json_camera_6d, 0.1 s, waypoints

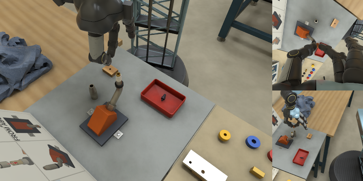R -70 -92 492, 0 55 84, 30 -80 52, 4, tips 0 -15 175, 30 95 176, 0 12 178, -30 95 176. Camera 564, 1 -59 -80
{"arm": {"position": [-0.070, -0.092, 0.492], "rotation": [-0.954, -0.251, 0.162, 0.298, -0.799, 0.522], "gripper": 0.004, "thumb": [0.000, -0.015, 0.175], "index": [0.030, 0.095, 0.176], "middle": [0.000, 0.012, 0.178], "ring": [-0.030, 0.095, 0.176]}}

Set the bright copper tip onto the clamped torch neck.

{"arm": {"position": [-0.054, -0.089, 0.471], "rotation": [-0.945, -0.275, 0.180, 0.328, -0.790, 0.517], "gripper": 0.000, "thumb": [0.000, -0.006, 0.172], "index": [0.030, 0.094, 0.177], "middle": [0.000, -0.002, 0.172], "ring": [-0.030, 0.094, 0.176]}}
